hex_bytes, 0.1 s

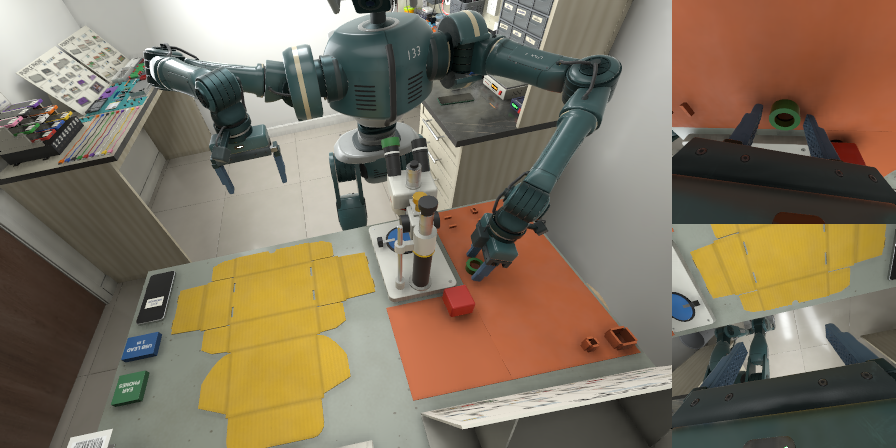R -238 421 547, 0 100 0, -99 0 -15, 110. L 243 651 436, -26 97 3, -11 0 -99, 58. Base. Camera 667, -10 73 68, 99 14 0

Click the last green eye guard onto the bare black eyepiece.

800800800800800800000800800800800800800D67800800800
